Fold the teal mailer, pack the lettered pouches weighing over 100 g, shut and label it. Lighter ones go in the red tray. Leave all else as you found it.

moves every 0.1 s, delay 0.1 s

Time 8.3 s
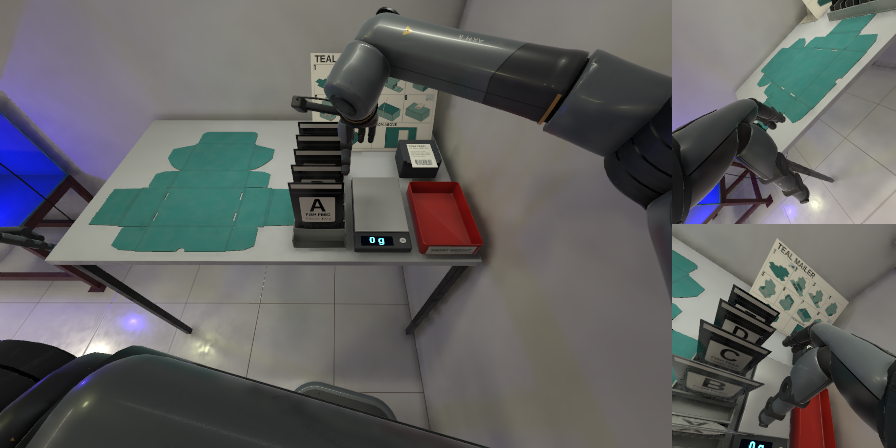C553 R507594367500600500523500597096t517487622i529606624m506607625r482607621e576538294 L341616309500600500477500403096t517513622i529394624m506393625r482393621e388594222

hold
R500490500 L512499508
R500474500 L532497520501501501500
R494465501 L545496528502501502500
R486466503 L548496530502501502500
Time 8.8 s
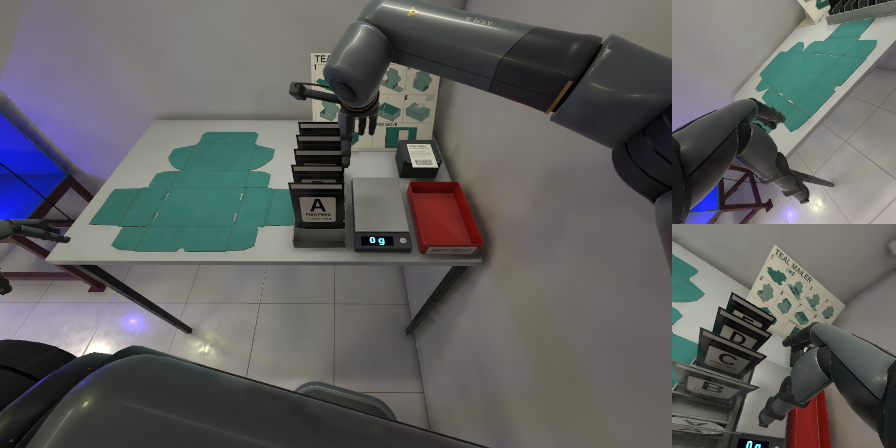C553 R507587368500600500523500597096t517487622i529606623m506607625r482607621e576535294 L350616314499600501476501403096t517513622i529394624m506393625r482393621e389596222

R485476503 L547496531502501501500
R491490501 L546497531502501501500
L547497530502502501500
L548495530502502501500
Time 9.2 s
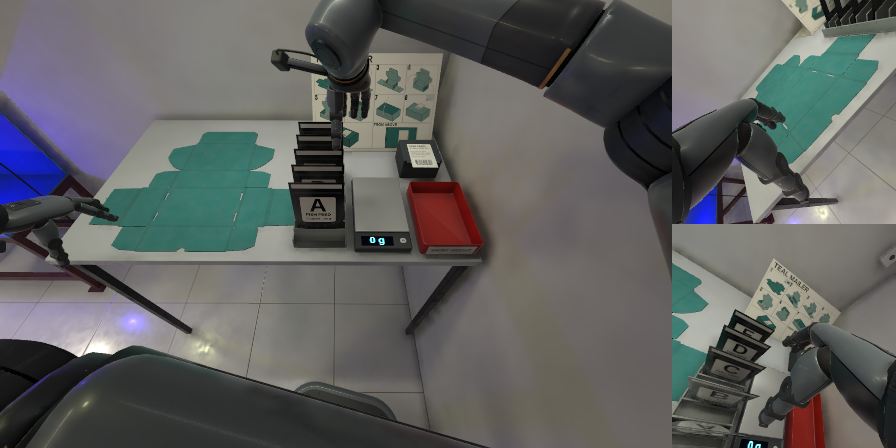C553 R502579368500600499523500597096t517487622i529606623m506607625r482607621e571531294 L370615327496600503475502403096t517513622i529394623m506393625r482393621e392599225

R502500500 L548495530503501501500
L547496530503501501500
L547497530502501501500
L547496530502501501500
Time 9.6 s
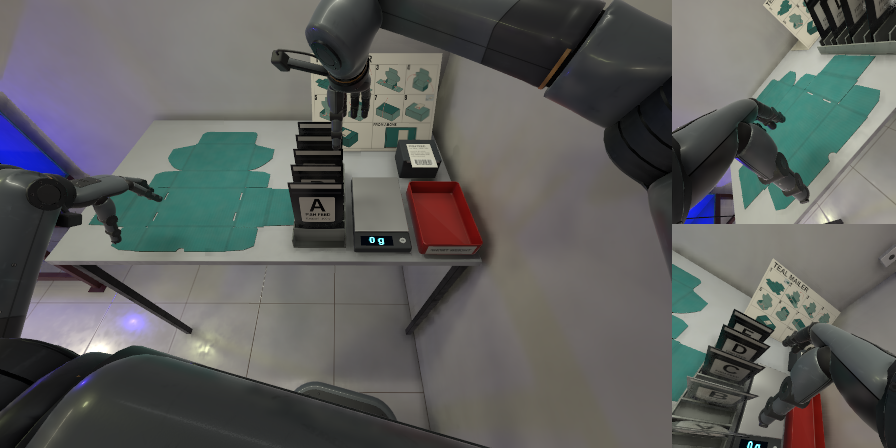C553 R502579368500600500523500597096t517487622i529606623m506607625r482607621e571531294 L388613339495600506473505404096t517513622i529394623m506393625r482393621e391601232

L548496530502502501500
L548496530502502502500
L547496530502501502500
L547497530503501501500
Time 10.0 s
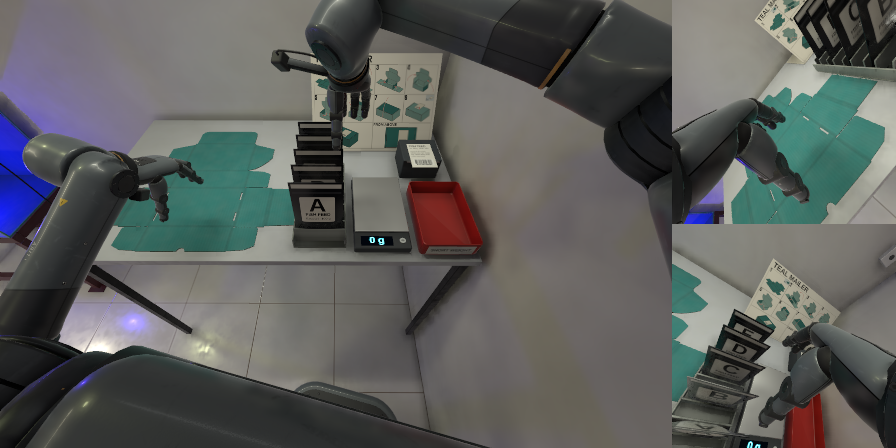C553 R502579368500600500523500597096t517487622i529606623m506607625r482607621e571531294 L408612352493599509471506404096t517513622i529394623m506393625r482393621e389602245

L547497530503502501500
L548496529502502501500
L548496529502501501500
L547497530503501501500
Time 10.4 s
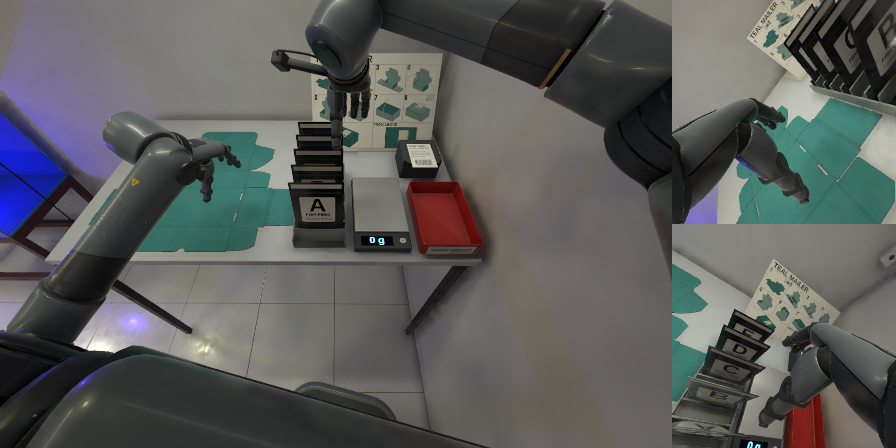C553 R502579368500600500523500597096t517487622i529606623m506607625r482607621e571531294 L429610365491599512469508405096t517513622i529394623m506393625r482393621e392602262

L535497522
L516498509501501500500
L503500501
L499500499
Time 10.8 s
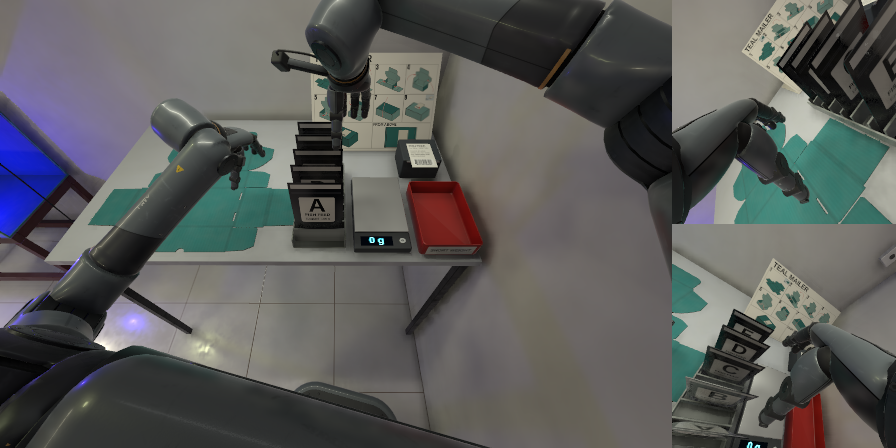C553 R502579368500600500523500597096t517487622i529606623m506607625r482607621e571531294 L443609374490599514468510406096t517513622i529394623m506393625r482393621e396601275

hold
hold
hold
R501500501
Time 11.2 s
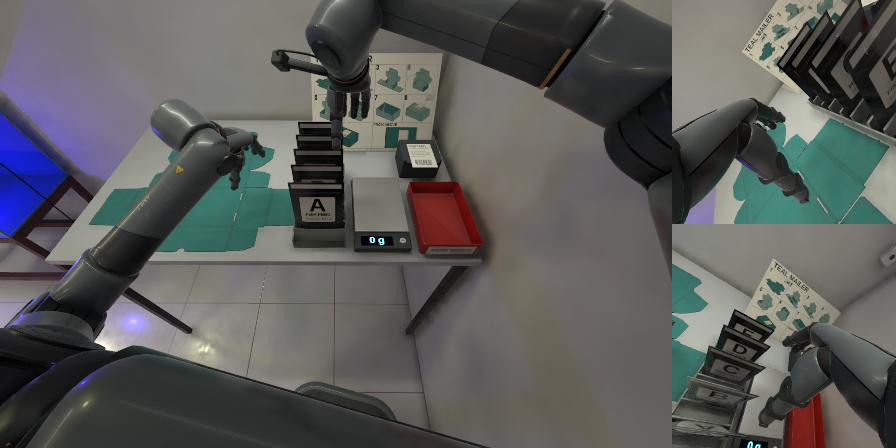C553 R502579368500600500523500597096t517487622i529606623m506607625r482607621e571531294 L443609374490599514468510406096t517513622i529394623m506393625r482393621e396601275

hold
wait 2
B500500502
B499500506
B499500513
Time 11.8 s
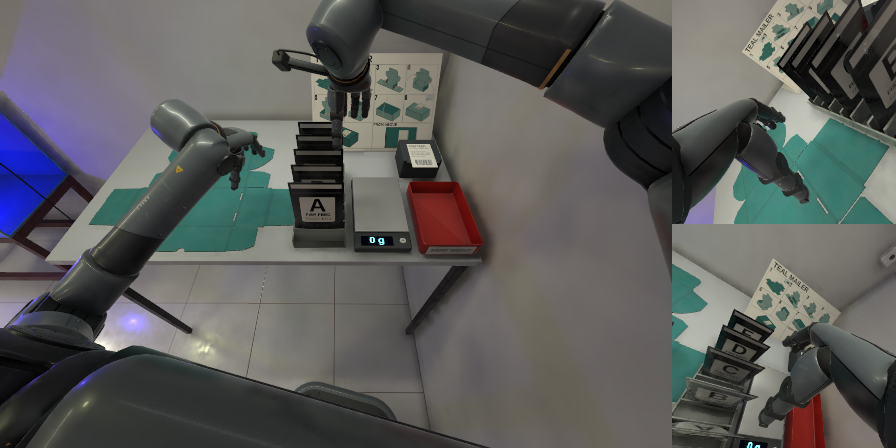C553 R502579369500600500523500597096t517487622i529606623m506607625r482607621e571531294 L443609374490599514468510406096t517513622i529394623m506393625r482393621e396601275

B498500520
B498500527
B497500532
R499500500 L499500499 B497500538
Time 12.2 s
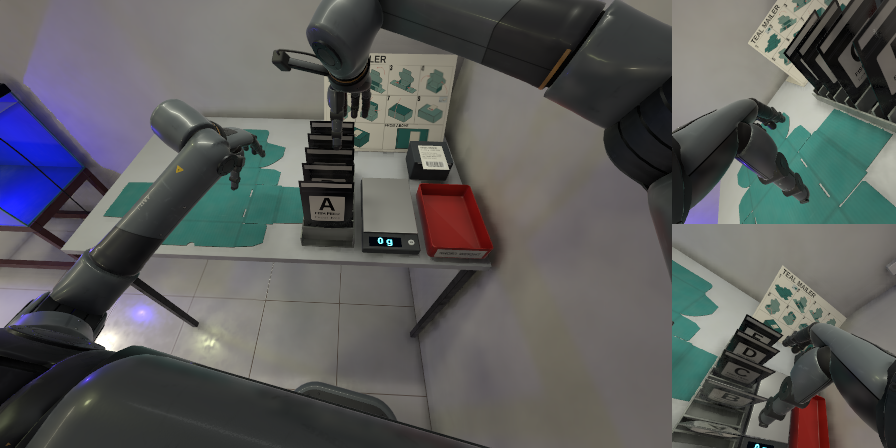C553 R502579369500600500523500597096t517487622i529606623m506607625r482607621e571531294 L443609374490599514468510406096t517513622i529394623m506393625r482393621e396601275

B496500543
R499499499 B496500549
R499499499 L499499500 B495500554
B494500559
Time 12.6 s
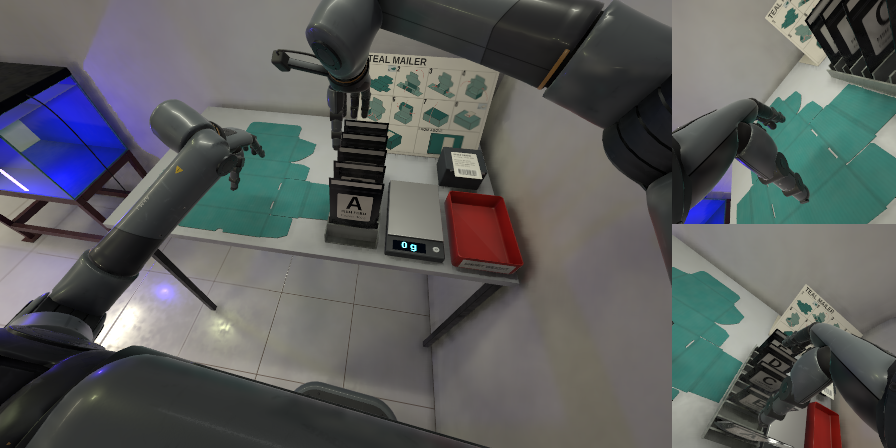C553 R502579369500600500523500597096t517487622i529606623m506607625r482607621e571531294 L442609374490599514468510406096t517513622i529394623m506393625r482393621e396601275

R499500500 B494500563
L499500499 B494500567
B494500571
B493500575
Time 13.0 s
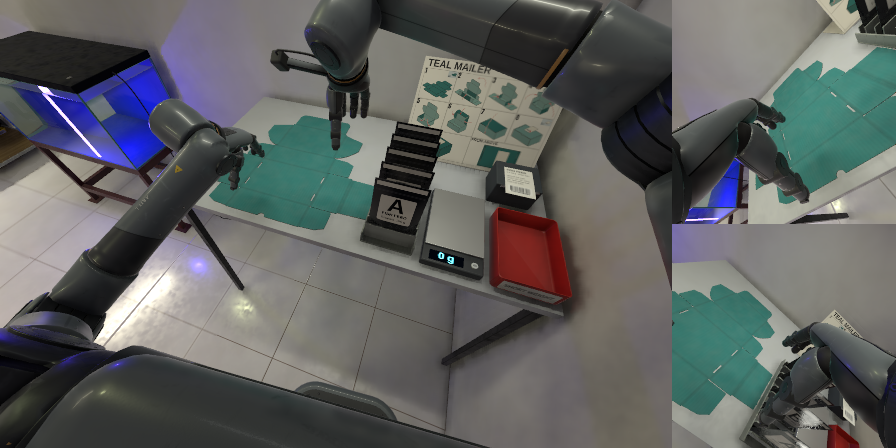C553 R502579369500600500523500597096t517487622i529606623m506607625r482607621e570531294 L442609374490599514468510406096t517513622i529394623m506393625r482393621e396601275

B493499579
L500499499 B492499582
R499499499 B492499584
B492499585
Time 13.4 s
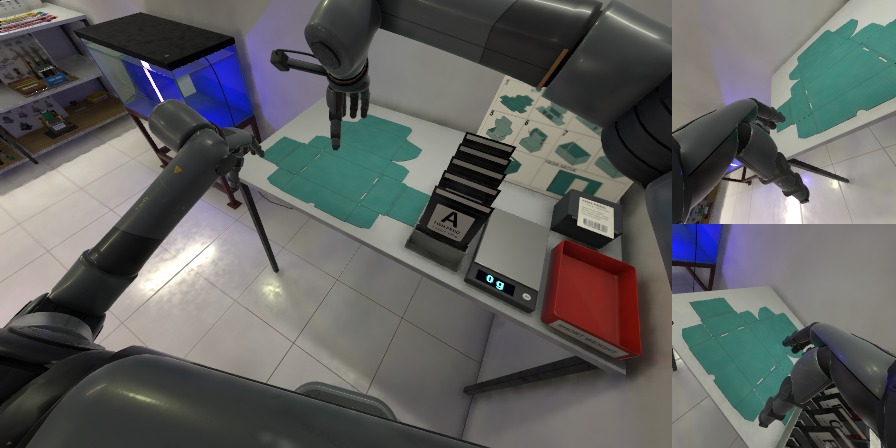C553 R502579369500600500523500597096t517487622i529606623m506607625r482607621e570531294 L442609374490599514468510406096t517513622i529394623m506393625r482393621e396601275

B493499586
B492499587
B492499587
B492499587
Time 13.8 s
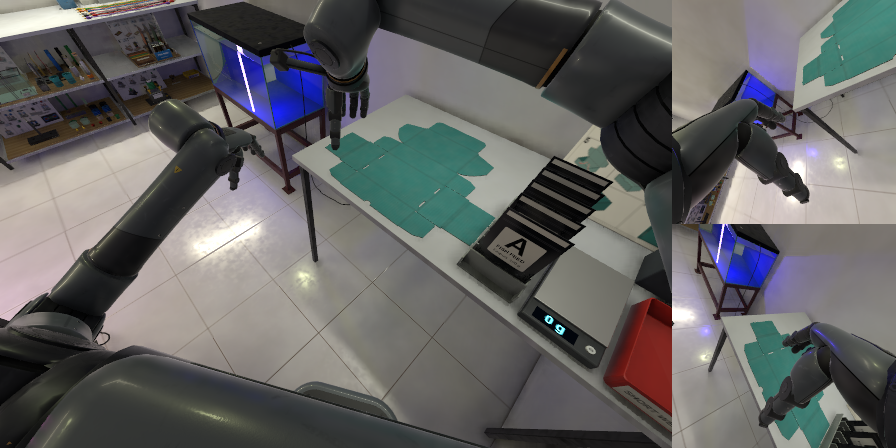C553 R502579369500600500523500597096t517487622i529606623m506607625r482607621e570531294 L442609374490599514468510406096t517513622i529394623m506393625r482393621e396601275

B492499586
B492499585
B493499583
B493499581
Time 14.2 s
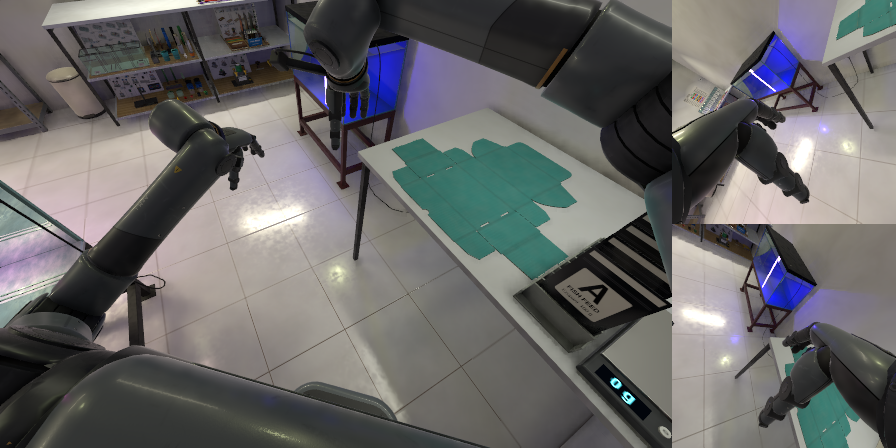C553 R502579369500600500523500597096t517487622i529606623m506607625r482607621e570531294 L442609374490599514468510406096t517513622i529394623m506393625r482393621e396601275

B493499578
B493499575
B494499572
R501500499 B494499568
